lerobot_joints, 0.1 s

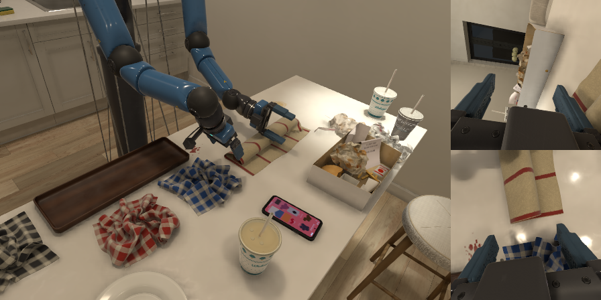R joints -1 29 69 30 -96 -84, 607 -91 1010, 1 50 -87, 100 -1 0, 94. L joints -18 9 69 -100 -25 14, 680 123 1019, 99 13 -11, -11 -1 -99, 94. Torso joints 832. Base. Camera 1044 -642 1560, -49 61 -63, 73 68 9
{"right_j1.pos": -1.5, "right_j2.pos": 28.7, "right_j3.pos": 69.4, "right_j4.pos": 30.0, "right_j5.pos": -96.1, "right_j6.pos": -84.3, "right_grip.pos": 100, "left_j1.pos": -17.7, "left_j2.pos": 9.4, "left_j3.pos": 68.9, "left_j4.pos": -100.4, "left_j5.pos": -25.2, "left_j6.pos": 14.4, "left_grip.pos": 100, "t1.pos": 832.1, "forward.pos": 0.0, "left.pos": 0.0, "turn_left.pos": 0.0}

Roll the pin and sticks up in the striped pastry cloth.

{"right_j1.pos": -1.5, "right_j2.pos": 28.7, "right_j3.pos": 69.4, "right_j4.pos": 30.0, "right_j5.pos": -96.0, "right_j6.pos": -84.4, "right_grip.pos": 100, "left_j1.pos": -17.5, "left_j2.pos": 9.9, "left_j3.pos": 68.0, "left_j4.pos": -101.7, "left_j5.pos": -25.2, "left_j6.pos": 15.9, "left_grip.pos": 100, "t1.pos": 832.0, "forward.pos": 0.0, "left.pos": 0.0, "turn_left.pos": 0.0}
